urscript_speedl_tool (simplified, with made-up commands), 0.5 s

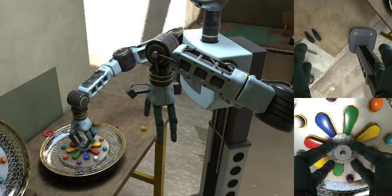R -278 816 1009, 0 100 0, -97 0 23, 29, tips 18 -23 131, 19 22 131, -19 22 131, -19 -22 131. L 39 463 653, 0 100 0, -27 0 96, 112, tips 19 66 131, 19 -66 131, -19 -66 131, -19 66 131. Base. Camera 919, 0 50 87, 100 -1 0

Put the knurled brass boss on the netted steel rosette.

right: speedl(in_tool([-0.185, -0.136, -0.055, 0.00, 0.00, -0.59]), a=5)
right: rq_move(187)
right: set_thumb([0.000, 0.000, 0.000])
right: set_index([0.000, 0.000, 0.000])
right: set_middle([0.000, 0.000, 0.000])
right: set_ring([0.000, 0.000, 0.000])
left: speedl(in_tool([0.000, 0.000, 0.000, 0.00, 0.00, 0.00]), a=5)
left: rq_move(0)
left: set_thumb([0.000, 0.000, 0.000])
left: set_index([0.000, 0.000, 0.000])
left: set_middle([0.000, 0.000, 0.000])
left: set_ring([0.000, 0.000, 0.000])
set_base([0.000, 0.000, 0.000])
